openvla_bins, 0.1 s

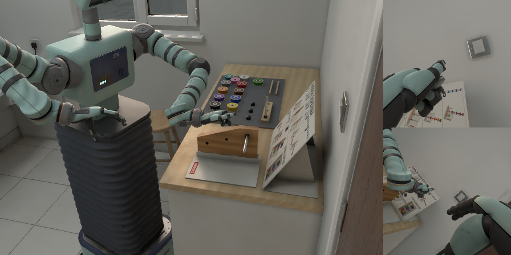R -240 9 1065, 54 68 50, 83 -54 -16, 81, tips 13 -10 103, 18 89 104, 3 90 105. L 136 15 1201, 67 72 -19, -71 69 11, 0, tips 46 -84 66, 20 -39 48, 4 -38 45. Base. Camera 875, -5 -86 -51

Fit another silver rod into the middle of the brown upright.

128 128 128 128 128 128 255 128 128 128 128 128 128 128 128 128 128 128 128 128 128 128 0 128 128 128 128 128 128 128 128 128 128 128 128
